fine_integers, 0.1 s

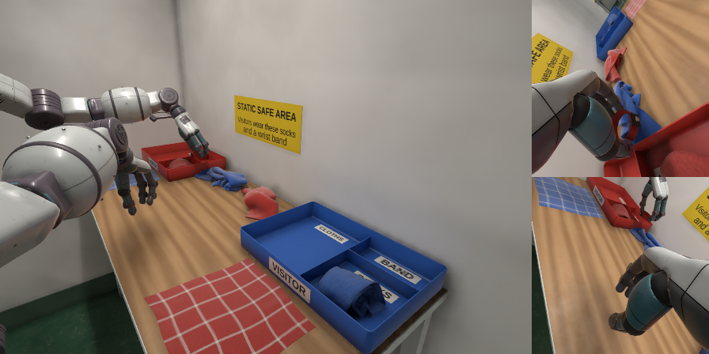R 512 -54 101, 0 1 -100, 70 71 1, 42, tips 21 26 153, 30 89 155, 6 89 155. L 840 290 124, 34 0 -94, -11 99 -4, 54, tips 21 -21 153, 30 -96 154, 6 -94 154. Base. Camera 382 -884 477, 54 76 -36, 82 -57 1
51234,-5395,10093,11932,29060,104,4232,2089,2648,15332,2963,8905,15455,597,8937,15480,83978,29008,12351,-1640,27875,-319,5444,2108,-2055,15308,2987,-9635,15442,558,-9444,15425,0,0,0

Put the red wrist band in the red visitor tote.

51218,-5394,10054,11933,29064,89,4250,2085,2639,15316,2960,8966,15453,597,8880,15435,83997,33891,11884,-1666,27895,-257,3951,2202,-2899,15221,2963,-8911,15364,571,-9274,15419,-17,-11,0
